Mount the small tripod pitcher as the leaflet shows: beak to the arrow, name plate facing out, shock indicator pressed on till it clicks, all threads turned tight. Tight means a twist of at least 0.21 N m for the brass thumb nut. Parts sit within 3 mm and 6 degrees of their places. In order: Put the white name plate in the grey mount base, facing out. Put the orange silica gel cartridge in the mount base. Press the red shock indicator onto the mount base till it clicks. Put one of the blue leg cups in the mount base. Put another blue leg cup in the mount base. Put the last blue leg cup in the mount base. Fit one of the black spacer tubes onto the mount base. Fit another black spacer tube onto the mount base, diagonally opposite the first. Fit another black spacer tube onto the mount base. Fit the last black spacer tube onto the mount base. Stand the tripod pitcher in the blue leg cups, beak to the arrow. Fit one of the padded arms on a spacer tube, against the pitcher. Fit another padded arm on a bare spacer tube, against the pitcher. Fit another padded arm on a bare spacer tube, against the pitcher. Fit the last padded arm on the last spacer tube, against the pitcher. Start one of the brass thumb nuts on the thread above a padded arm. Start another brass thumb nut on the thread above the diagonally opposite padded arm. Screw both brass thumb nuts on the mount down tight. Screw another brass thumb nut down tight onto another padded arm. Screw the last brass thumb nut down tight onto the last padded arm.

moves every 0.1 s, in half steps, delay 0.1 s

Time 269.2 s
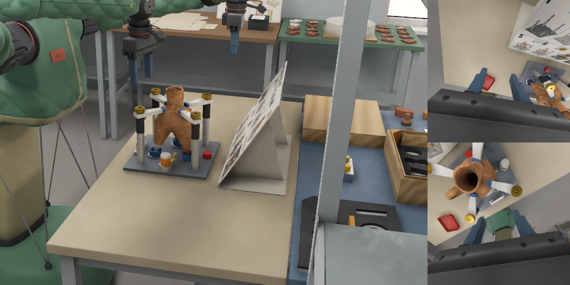C525 R447626622500600501452501412060e358555538 L518621695500600500485500401050e495591816

R459486374e402576458
R459490374e406578465
R458492377e412576473
R458492377e420576480
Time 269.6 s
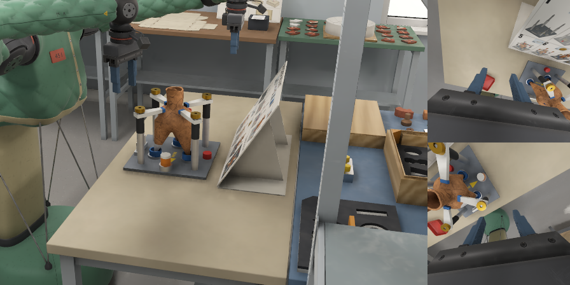C525 R439624596500600501452501412060e335571528 L518621694500600500485500401050e495591816

R459488379e428574485
R460488381e435572490
R465486394e450554496
R471486409
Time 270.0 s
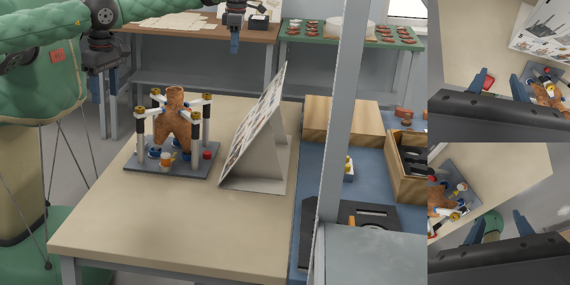C525 R430621568500600501452501412060e313592524 L518621694500600500485500401050e495591816

R479488436
R486496462
R491500480
R496498493
